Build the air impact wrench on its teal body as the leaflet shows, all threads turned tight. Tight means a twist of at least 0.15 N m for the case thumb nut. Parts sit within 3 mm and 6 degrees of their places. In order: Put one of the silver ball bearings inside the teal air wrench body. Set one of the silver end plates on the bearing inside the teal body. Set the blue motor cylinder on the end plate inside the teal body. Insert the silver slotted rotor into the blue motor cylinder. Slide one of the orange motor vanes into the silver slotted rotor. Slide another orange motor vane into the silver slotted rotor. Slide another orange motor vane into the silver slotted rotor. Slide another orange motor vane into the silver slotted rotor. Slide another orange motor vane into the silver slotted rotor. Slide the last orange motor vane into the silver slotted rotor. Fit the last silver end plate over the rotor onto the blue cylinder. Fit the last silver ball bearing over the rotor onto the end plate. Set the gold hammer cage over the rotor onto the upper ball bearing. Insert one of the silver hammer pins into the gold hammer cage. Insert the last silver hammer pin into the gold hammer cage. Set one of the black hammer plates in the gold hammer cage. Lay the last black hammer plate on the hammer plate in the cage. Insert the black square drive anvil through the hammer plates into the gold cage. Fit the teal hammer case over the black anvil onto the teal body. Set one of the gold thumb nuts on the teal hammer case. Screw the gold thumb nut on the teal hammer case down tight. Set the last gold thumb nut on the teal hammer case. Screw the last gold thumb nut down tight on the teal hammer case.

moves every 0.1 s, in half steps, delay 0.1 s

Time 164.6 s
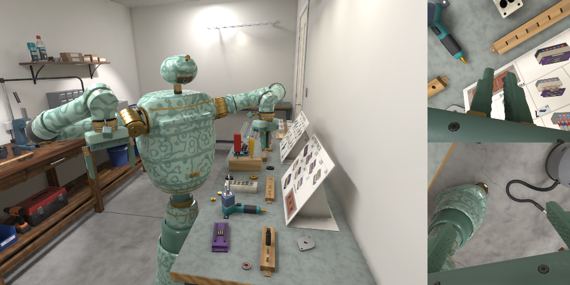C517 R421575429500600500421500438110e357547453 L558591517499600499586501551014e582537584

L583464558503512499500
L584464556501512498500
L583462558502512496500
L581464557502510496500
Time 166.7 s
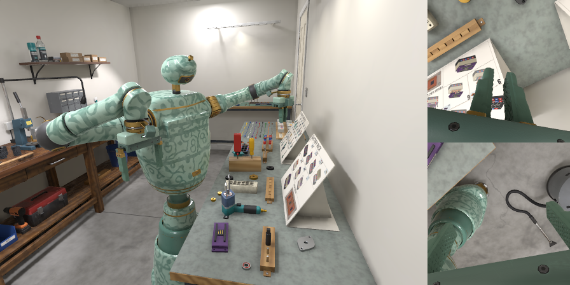C517 R448575424500600500439500421110e377546435 L588575575500600500582500557014e561541634

B496490577
B495490579
B496491577
B496491573
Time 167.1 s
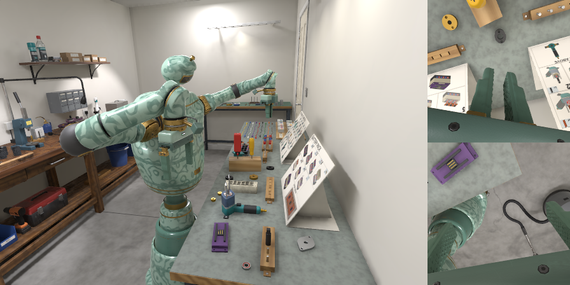C517 R475575426500600500459500409110e403546420 L575575605500600500566500575014e535542657

B496492566
B496492560
B497494550
B498495541
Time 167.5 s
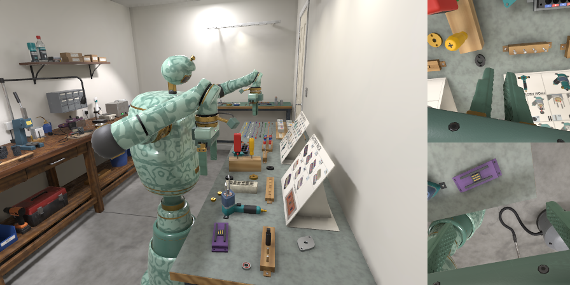C517 R496575432500600500477500403110e428546412 L560575627500600500551500586014e509542671

B499497530
B499498518
hold
hold
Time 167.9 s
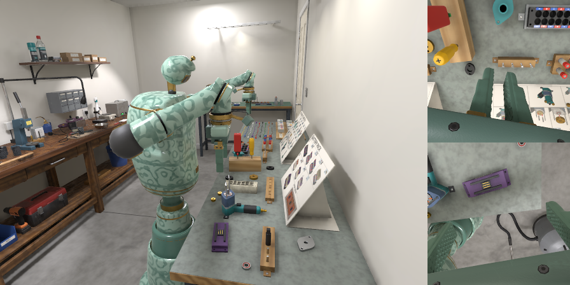C517 R504575436500600500485500401110e441546410 L553575636500600500544500590014e497542675

hold
hold
hold
hold
hold
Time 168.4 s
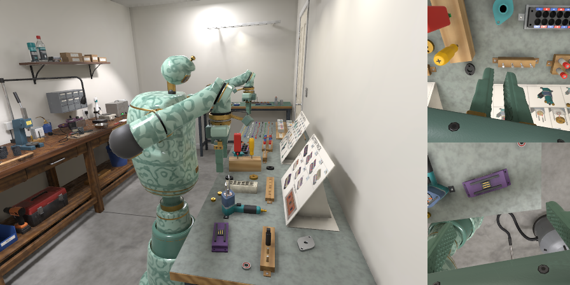C517 R504575436500600500485500401110e441547410 L553575635500600500544500590014e497541675

R500502500
R500506500e503512499 L500498500e500504500
R498512499e505524498 Le502508501
R498516499e505528498 Le503512499
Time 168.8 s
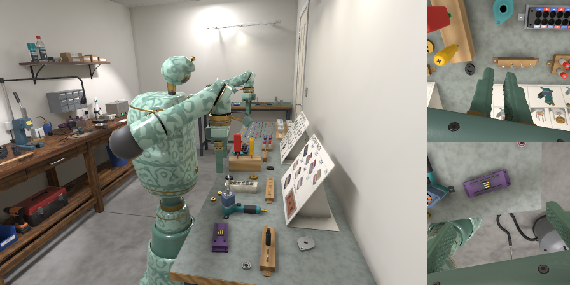C517 R504576436500600500485500401110e441547410 L553575635500600500544500590014e497542675

R500520500e503524499 Le504512497
R500524500e503526499 L497498501e505514498
R500526500e503526499 Le505516496
R500526500e503524499 Le506516496
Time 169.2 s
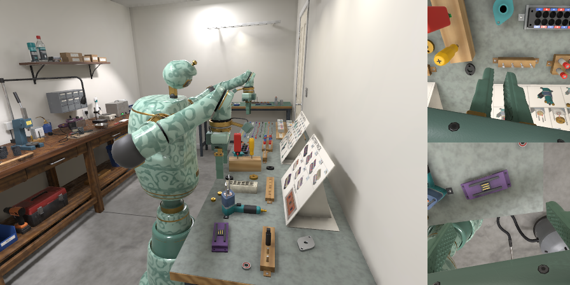C517 R504581436500600500485500401110e441553410 L553575635500600500544500590014e498544675

R502524501e503522499 L500500500e505514496
R499522502e500520500 Le500502496
R499518502e500518500 Le496492495
R499514502e500514500 L500500500e493490496
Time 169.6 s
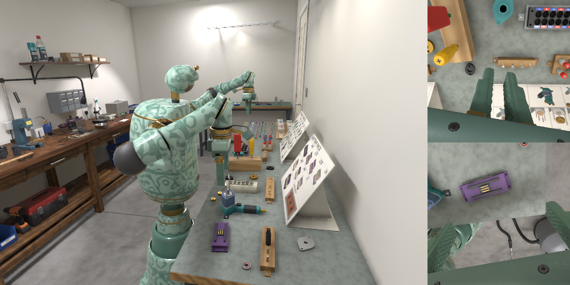C517 R504586436500600500485500401110e442558410 L553575635500600500544500590014e498547674

R499508502 Le495492497
hold
hold
hold
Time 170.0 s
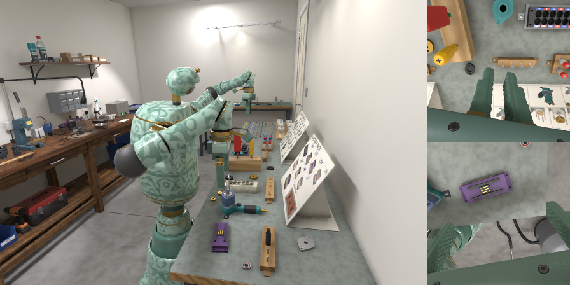C517 R504588436500600500484500401110e442560410 L553575635500600500544500590014e497545674

hold
R521514497500488500496
R542528497500474500491
R557536498500466500500e535480502
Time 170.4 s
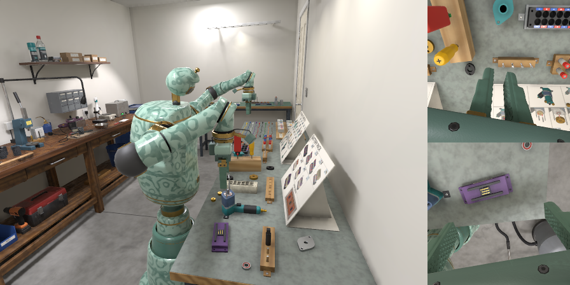C517 R507590436500600500490500400101e442559410 L553575635500600500544500590014e497545674

R564538497501462498495e546488503
R567542496499462497500
R566540498499462497495
R566540498499460497500 L497500501
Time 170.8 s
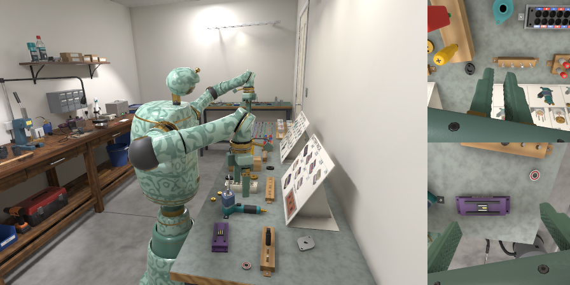C517 R521598435499600500517500402091e451555410 L553575635500600500544500590014e497545674

R569540497501460498495
R567540496501462498500
R567540496499462497494
R566542498499460497500
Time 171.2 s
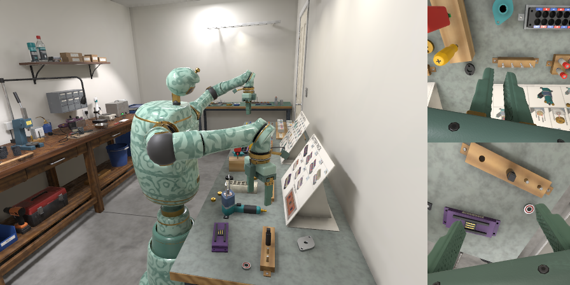C517 R535607435499600501545501410080e464553413 L553575635500600500544500590014e497545674

R568542499498460499495
R569540497499462497500
R569540497499462497500
R567540496499460497500
